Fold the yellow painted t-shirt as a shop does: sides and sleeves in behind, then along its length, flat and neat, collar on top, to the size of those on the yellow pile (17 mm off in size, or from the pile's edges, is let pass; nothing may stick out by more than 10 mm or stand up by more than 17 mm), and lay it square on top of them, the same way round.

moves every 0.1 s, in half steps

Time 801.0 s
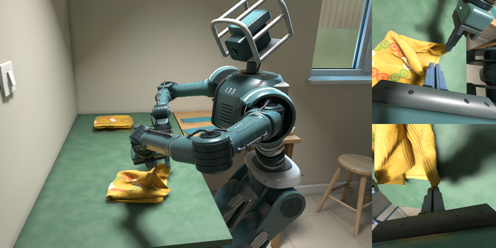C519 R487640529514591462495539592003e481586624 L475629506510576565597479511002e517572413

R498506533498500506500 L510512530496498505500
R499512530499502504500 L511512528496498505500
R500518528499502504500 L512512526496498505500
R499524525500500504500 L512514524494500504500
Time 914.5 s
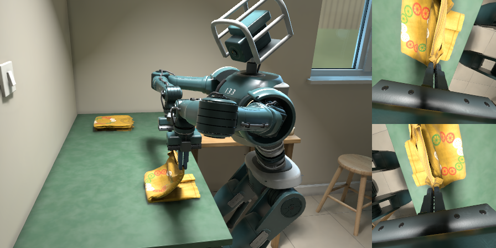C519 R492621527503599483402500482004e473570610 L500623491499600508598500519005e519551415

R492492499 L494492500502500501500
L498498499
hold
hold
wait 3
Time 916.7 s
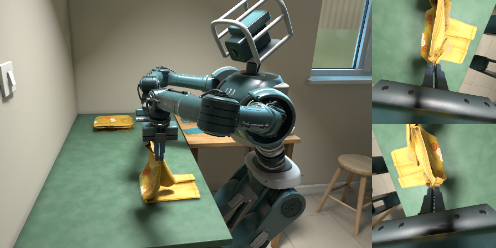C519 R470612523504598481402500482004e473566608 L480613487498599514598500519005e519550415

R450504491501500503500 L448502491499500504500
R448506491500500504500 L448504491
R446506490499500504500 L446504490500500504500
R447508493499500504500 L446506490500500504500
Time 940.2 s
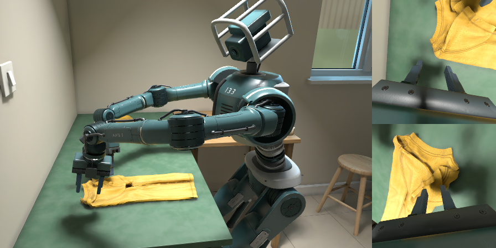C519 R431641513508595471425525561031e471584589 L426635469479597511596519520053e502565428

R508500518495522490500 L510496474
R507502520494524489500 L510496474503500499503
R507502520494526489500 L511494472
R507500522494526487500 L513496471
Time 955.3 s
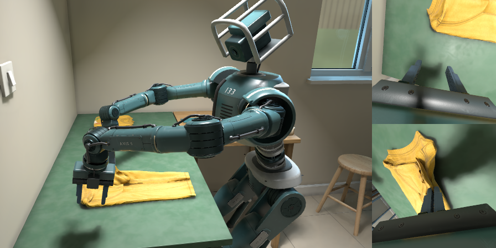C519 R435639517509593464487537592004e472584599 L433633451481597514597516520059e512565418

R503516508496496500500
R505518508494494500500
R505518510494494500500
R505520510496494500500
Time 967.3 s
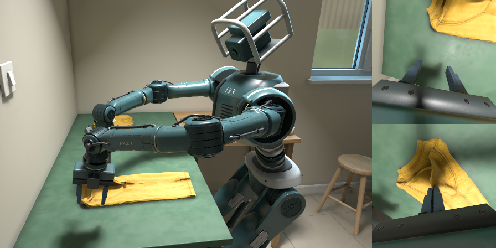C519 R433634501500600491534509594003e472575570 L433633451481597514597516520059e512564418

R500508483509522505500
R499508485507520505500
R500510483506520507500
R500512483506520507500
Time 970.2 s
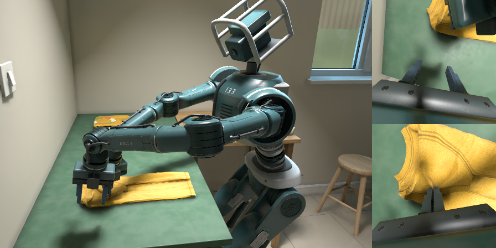C519 R435647487482598510573506568003e485581544 L433633451481597514597516520059e512564418

hold
hold
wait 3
R500498500e499506502
Re499508502
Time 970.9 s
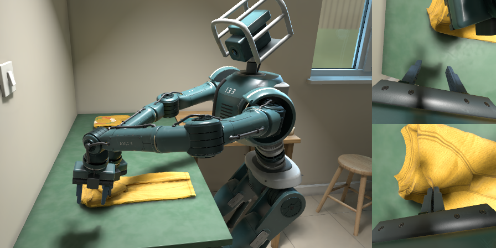C519 R435647487482598510573506568003e485582544 L433633451481597514597516520059e512564418

hold
hold
hold
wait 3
R503502499500500500523e501512498
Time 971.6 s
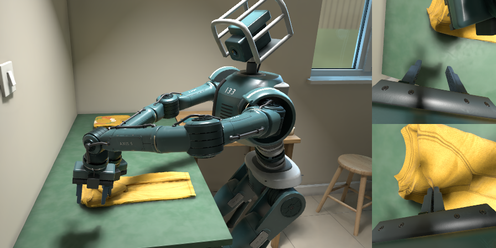C519 R435647487482598510573506568003e485582544 L433633451481597514597516520059e512565418

R503504499e503520499
hold
R497500501500500500513
R497494501
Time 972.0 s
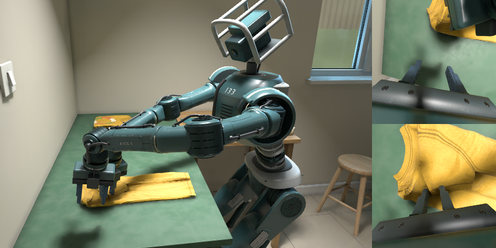C519 R435647487482598510573506568027e486585544 L433633451481597514597516520059e512565418

R500490500
R500484500501498498500
R500480500501498498503
R502474501499496497500
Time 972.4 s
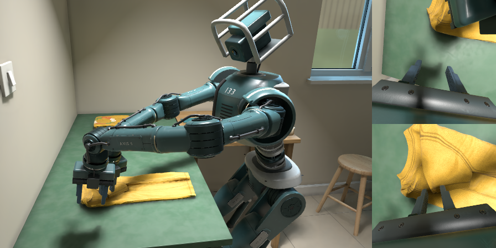C519 R435644487483598510572505569030e485583544 L433633451481597514597516520059e512565418

R501472503499496497500
R500470504500494496500
R503472503500492496504
R505476504500490496500
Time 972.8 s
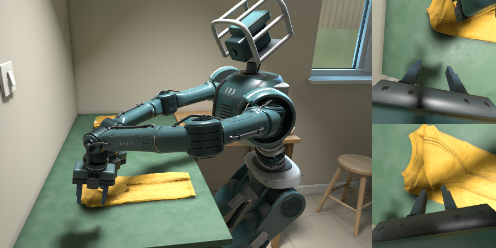C519 R436637487485599509569504573034e483580547 L433633451481597514597516520059e512565418

R506480507501486498500
R507482509501482498500
R508484512500482496504
R512484513500480494500
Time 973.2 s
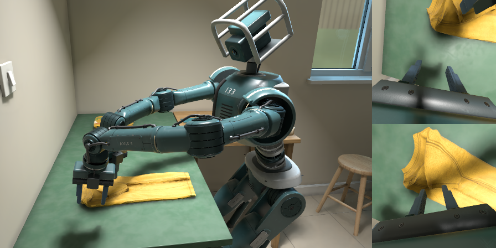C519 R438633490487599507559502581038e480579552 L433633451481597514597516520059e512565418

R516484515502476494500
R517484517501472496500
R519486518501472496504
R521486519501470496500
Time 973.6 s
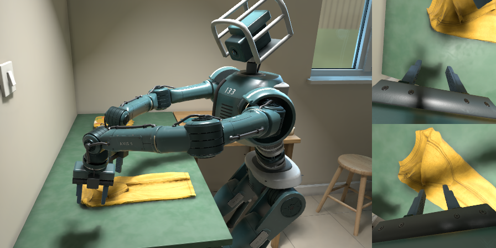C519 R442630493488599506541500591042e476578559 L433633451481597514597516520059e512565418

R521488519501468496500
R522488521502466494500e488492536
R524488522502466494503e489492534
R523490524501464496500e489494539
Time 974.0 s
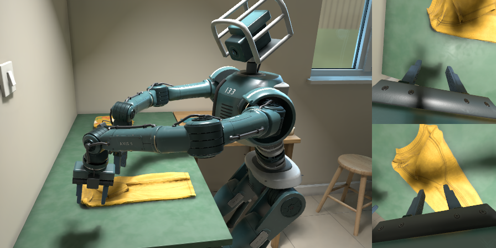C519 R447628498490599504516497599045e473577567 L433633451481597514597516520059e512565418

R525492525501464496500
R525492525501464496500
R526492523501464496503
R525492525501464496500
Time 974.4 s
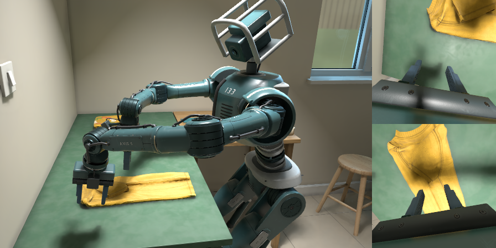C519 R452626503491600502488496599048e472577575 L433633451481597514597516520059e512565418

R525494525500464496500
R523494524500464496500
R524496522501466498500
R524496522501466498500
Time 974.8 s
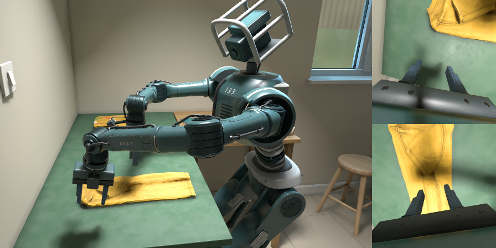C519 R457625509492600500462497593048e471577582 L433633451481597514597516520059e512565418

R522498521499468497503
R520500520499470497500
R520500520499470497500
R518500520499470497500e500496523
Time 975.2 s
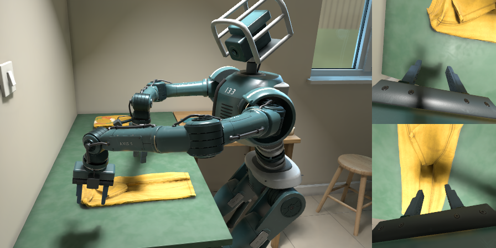C519 R462624513494600498442498581051e471578588 L433633451481597514597516520059e512565418

R518500520499470497500
R520500520499470497500
R520500520499472497500
R518500520498472499503
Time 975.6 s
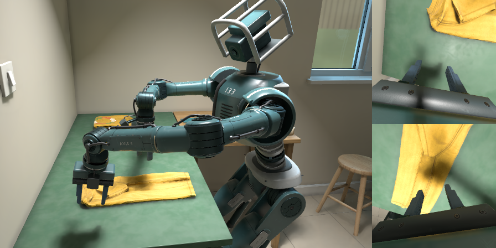C519 R466625518496600496425500566051e471578594 L433633451481597514597516520059e512565418

R519500518498472499500
R520500520498472499500
R520500520498470499500
R518500520496470499500
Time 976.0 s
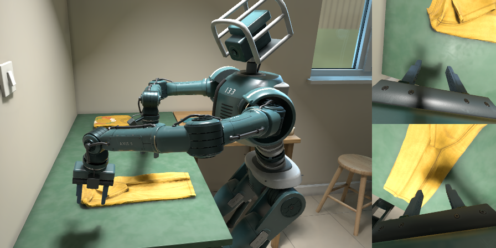C519 R470625522497600493412501548054e472579600 L433633451481597514597516520059e512565418

R518502520496472499500
R520502520498472499500
R520502520497472501500
R519500518496472500500
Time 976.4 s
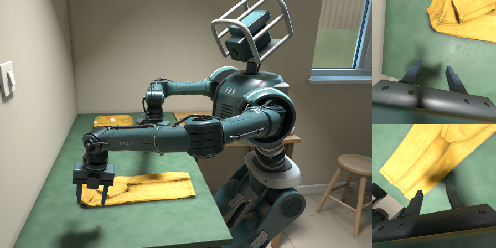C519 R474625526499600490404502529054e473580606 L433633451481597514597516520059e512565418

R518502520496472500500
R520502520496472499500
R520504520496472500500
R518504520496472500500
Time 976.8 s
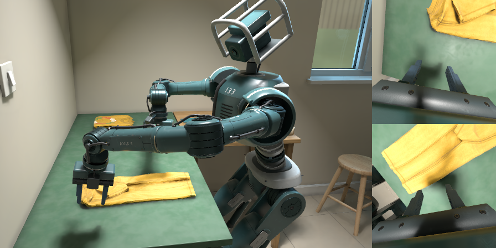C519 R478626531501599487400502508054e475581612 L433633451481597514597516520059e512565418

R518504520496472500500
R517504517496476500500e509494523
R515504516497478501500e508496524
R512502513497482501500
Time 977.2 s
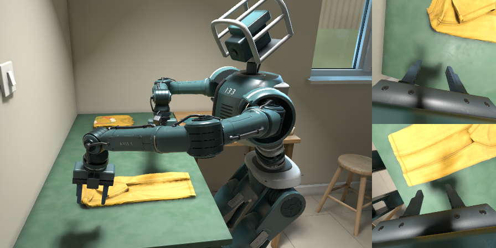C519 R482626534503599485401501489054e477581617 L433633451481597514597516520059e512565418

R510502512497486501500
R507502509497488501500
R504502506498492499500
R504502501500496500500
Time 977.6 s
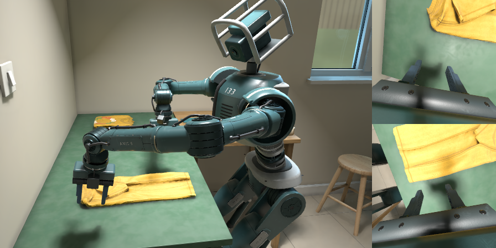C519 R483627536504599483402501482054e478582620 L433633451481597514597516520059e512565418

R502500501
hold
hold
L498500506498500499497
L498500512
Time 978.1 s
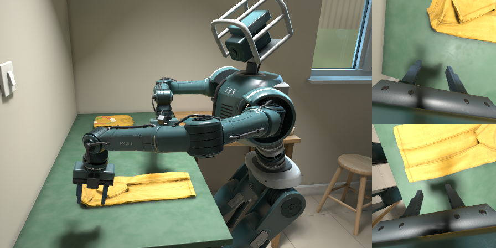C519 R483627536503599484402500482054e478581620 L433633452482597514597515520056e512564418

L495502518496500499493
L495502524494500498500
L493504529494500498493
L492504531494500498500
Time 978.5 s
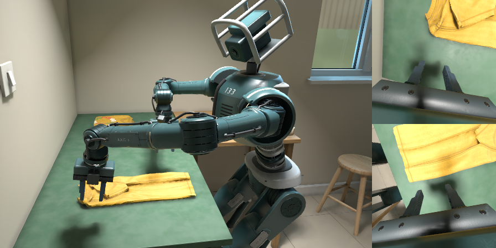C519 R483627536503599484402500482054e478581620 L432634457483598510597515519042e508564421

L492506531494500498493
L492506531494498498500
L492508531494500498493
L494508532494500498500
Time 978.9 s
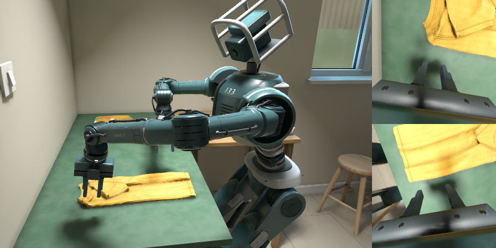C519 R483627536503599484402500482054e478581620 L430635464484599506597514519028e504564427

L495510530494500498493
L494510528495500496500
L493512529495500496493e480500531
L493512534495500496500e478498535
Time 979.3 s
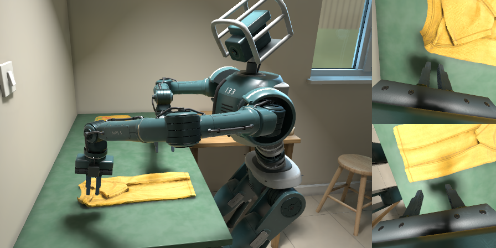C519 R483627536503599484402500482054e478581620 L429637470487599502597512519014e499565433

L493514534495500496495
L495520530495498496500
L497524525
L497526518498500499500
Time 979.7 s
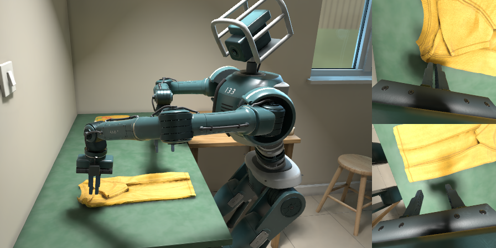C519 R483627536503599484402500482054e478581620 L428641477490599499598510519007e495566440

L498528510
L499530504
L500530500
L500530500
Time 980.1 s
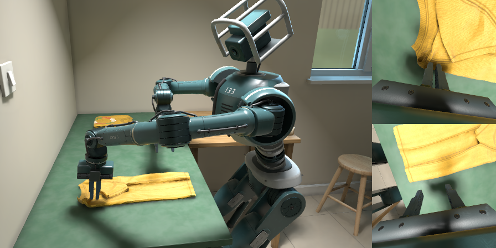C519 R483627536503599484402500482054e478581620 L427648478490599498598510519007e494570441

L500526500
L498518499
L496510499498500499497
L496502499498500499505
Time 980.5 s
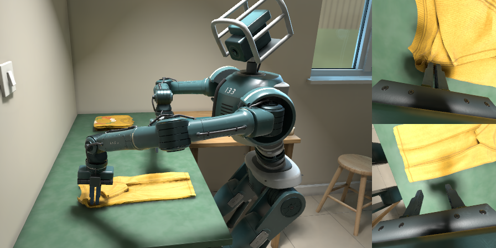C519 R483627536503599484402500482054e478581620 L427652478490599498598510519001e494572442

L494500500
L492498499502500501513
L494500500
L494500498500500500506
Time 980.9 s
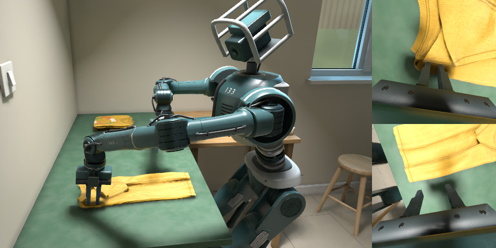C519 R483627536503599484402500482054e478581620 L426652477490599498598510519018e493573443

L492500499
L492498499500500500506
L494498500
L494500498500500500506
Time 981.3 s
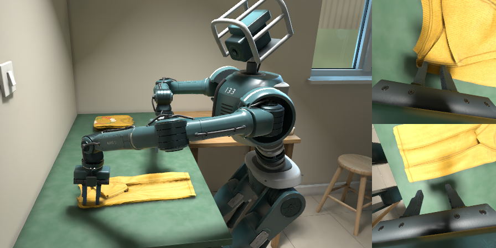C519 R483627536503599484402500482054e478581620 L424651477490599498598510519030e493573445

L494500500
L494500500500500500507
L493500497
L493500497500500500506
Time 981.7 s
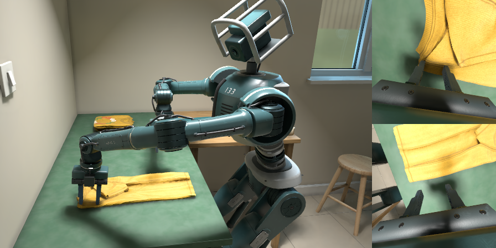C519 R483627536503599484402500482054e478581620 L423651477490599498598510518043e492574446

hold
hold
L500490500
L501478498499500502500e503480493
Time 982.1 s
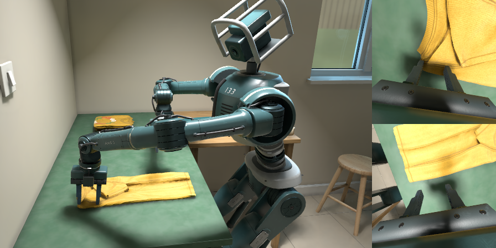C519 R483627536503599484402500482054e478581620 L422651477490599498598510518049e492574446

L503464499500500504500e507472481
L503456497502500505503e510468478
L505458498503500503500
R500500500 L508462497504500501500
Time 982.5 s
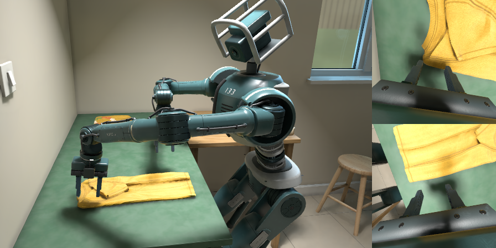C519 R483627536503599484402500482054e478582620 L423642476487599499597513519052e494568442

L512466496504500501500
L516470491504500501500
L523472491504502500500
L530474490504500500500
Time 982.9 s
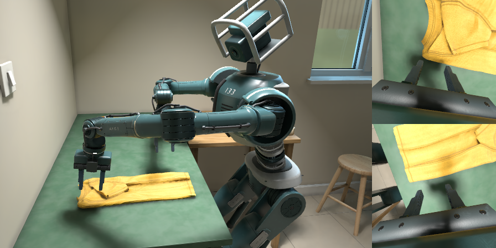C519 R483627536503599484402500482054e478582620 L427635475486599502597513519052e497564436

L537474488504500500500
L541478488507500498503
L546480486508500497500
L551484485506502496500e535484460
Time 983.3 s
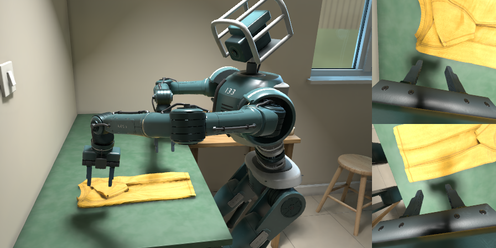C519 R483627536503599484402500482054e478582620 L435630472487599507597512519055e504561427

L558488484506502496500
L558490484507500494500
L546494486506500496500
L531498491503500497500
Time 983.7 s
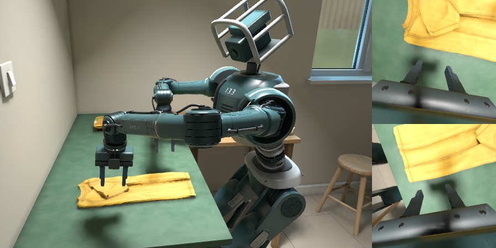C519 R483627536503599484402500482054e478582620 L447628469490599511598508519055e512559419

L517500496
L505500498501500498500
L500500500
hold
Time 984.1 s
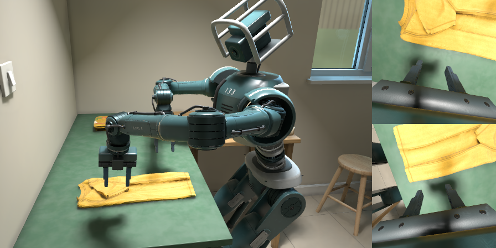C519 R483627536503599484402500482054e478582620 L449628468491599512598507519055e513560417

hold
R503500499 L507500505
R505502498 L516500508
R510502497 L525500514499500497500
R514504497 L531502518
